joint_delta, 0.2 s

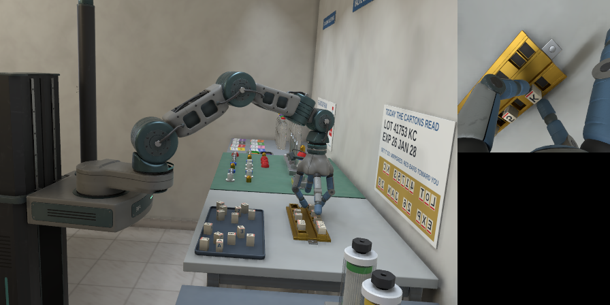R joints 11 -39 50 64 4 66 20, 669 190 42, 0 -3 -100, 100 8 0, 23, tips 0 -22 158, 121 0 141, 0 20 158, -118 0 143. Torso joints 587. Base. Camera 570 -1082 437, -13 97 -19, 99 14 5

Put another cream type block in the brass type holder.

R502495469513503518517504t500498500i502500498m500502500r497500498 B500500500
